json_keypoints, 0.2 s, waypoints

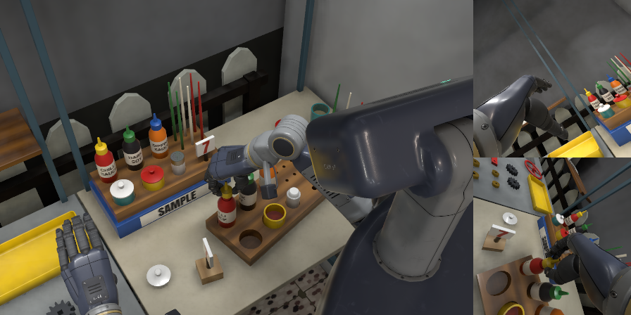R 444 -230 155, 13 -11 -98, 86 50 6, 17, tips 14 29 124, 23 61 126, 6 61 125, -10 43 56, -22 42 51. L 507 80 255, 75 -44 -50, -43 25 -87, 96, tips 15 12 123, 21 -106 124, 4 -106 125, -13 -107 122, -28 -104 102. Base. Camera 2 336 1070, 39 -54 -75, -81 -59 0
{"right": {"points": [428.7, -216.3, 272.9, 428.5, -239.2, 153.7, 460.4, -220.6, 155.8], "thumb": [13.7, 29.0, 124.1], "index": [23.2, 61.1, 125.9], "middle": [5.7, 60.9, 125.3], "ring": [-10.3, 43.2, 56.0], "little": [-22.0, 41.8, 50.9]}, "left": {"points": [417.0, 131.9, 314.4, 482.1, 94.2, 204.3, 532.0, 65.2, 304.9], "thumb": [15.0, 12.0, 123.1], "index": [21.1, -105.7, 124.2], "middle": [4.0, -106.3, 125.3], "ring": [-12.5, -106.9, 121.6], "little": [-28.1, -104.4, 102.2]}, "base": [0.0, 0.0, 0.000]}

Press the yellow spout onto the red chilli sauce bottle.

{"right": {"points": [429.2, -215.3, 265.3, 435.0, -235.1, 146.5, 454.9, -223.5, 147.8], "thumb": [16.4, 48.7, 118.3], "index": [21.1, 48.0, 121.1], "middle": [5.7, 54.1, 122.7], "ring": [-10.5, 43.5, 55.9], "little": [-21.3, 40.8, 51.5]}, "left": {"points": [417.8, 132.0, 315.0, 482.8, 94.4, 204.9, 532.8, 65.3, 305.4], "middle": [4.0, -106.2, 125.3]}, "base": [0.9, 0.2, 0.000]}
